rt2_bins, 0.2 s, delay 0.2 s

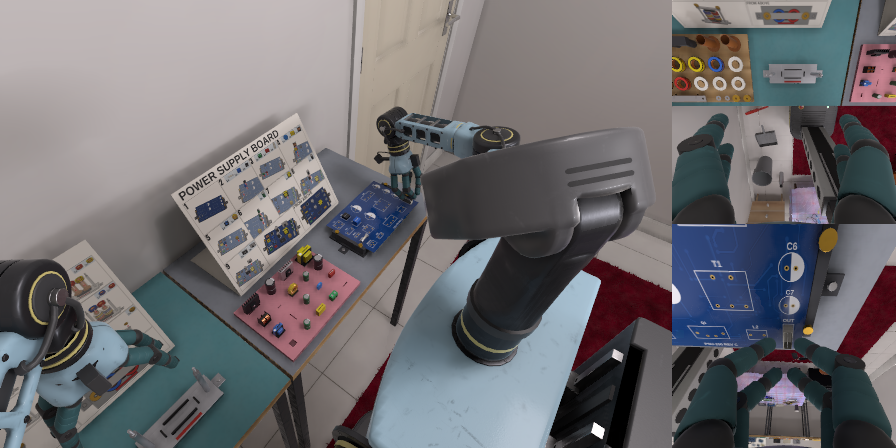R 391 -548 67, -42 2 -91, 3 -100 -3, 18, tips 19 -16 132, 19 18 131, -19 11 131, -19 -10 131. L 384 280 319, 0 0 -100, 0 -100 0, 112, tips 19 66 131, 19 -66 131, -19 -66 131, -19 66 131. Base. Camera 70 247 814, 41 -55 -73, -79 -61 2

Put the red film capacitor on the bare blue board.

0 129 165 129 128 134 90 222 128 128 128 128 128 128 128 128 128 128 128 128 128 128 128 128 128 128 0 128 128 128 128 128 128 128 128 128 128 128 128 128 128 128
